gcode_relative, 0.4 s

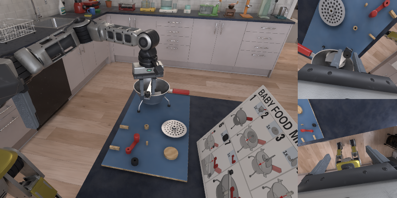R 331 -80 1222, 0 0 -100, 0 -100 0, 110. L 460 397 1044, 0 0 -100, -92 -39 0, 34. Base. Camera 574 -219 1438, -14 81 -57, 98 18 2

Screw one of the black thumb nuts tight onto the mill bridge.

T2 G91 G1 X0.0 Y0.0 Z0.0 A0.0 B0.1 C0.3 S0.0
